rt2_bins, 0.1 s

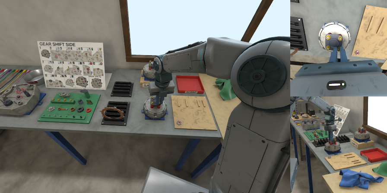R 438 264 116, 0 1 -100, 49 -87 -1, 9. Base. Head 21 46. Camera -2 178 617, 65 24 -72, 35 -94 0

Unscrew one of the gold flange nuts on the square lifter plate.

0 128 128 128 128 127 170 255 128 128 128 128 128
